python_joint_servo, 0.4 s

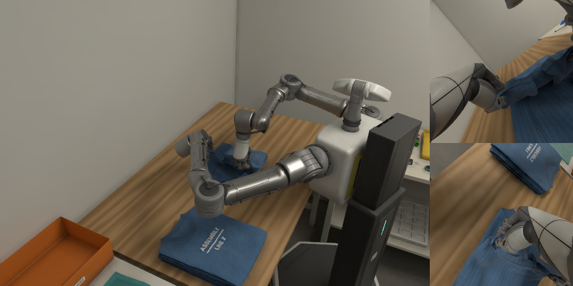R joints 107 6 -74 100 101 -79 4, 386 224 113, 19 -49 -85, -31 79 -53, 0, tips 18 46 133, 24 61 135, 6 59 134, -11 56 131. L joints 30 85 -22 116 127 -43 -42, 567 301 113, 18 -39 -90, -39 82 -43, 2, tips 18 -45 132, 25 -64 136, 7 -63 135, -11 -58 132. Torso joints 558. Base. Camera -542 1205 1073, 64 -55 -54, -65 -76 -1
right.servo_j([1.867, 0.106, -1.285, 1.740, 1.768, -1.371, 0.064])
right.gripper.move(0.000)
right.move_thumb(0.018, 0.046, 0.133)
right.move_index(0.024, 0.061, 0.135)
right.move_middle(0.006, 0.059, 0.134)
right.move_ring(-0.011, 0.056, 0.131)
left.servo_j([0.519, 1.476, -0.390, 2.033, 2.211, -0.757, -0.731])
left.gripper.move(0.002)
left.move_thumb(0.018, -0.045, 0.132)
left.move_index(0.025, -0.064, 0.136)
left.move_middle(0.007, -0.063, 0.135)
left.move_ring(-0.011, -0.058, 0.132)
torso.move(0.558)
base.move(0.000, 0.000, 0.000)

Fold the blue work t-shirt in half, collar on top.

right.servo_j([1.866, 0.105, -1.286, 1.742, 1.763, -1.368, 0.066])
right.move_thumb(0.019, 0.063, 0.126)
right.move_index(0.022, 0.049, 0.131)
right.move_middle(0.006, 0.056, 0.132)
left.servo_j([0.515, 1.476, -0.389, 2.032, 2.213, -0.757, -0.735])
left.gripper.move(0.000)
left.move_thumb(0.019, -0.059, 0.126)
left.move_index(0.023, -0.051, 0.131)
left.move_middle(0.007, -0.057, 0.132)
left.move_ring(-0.011, -0.059, 0.132)
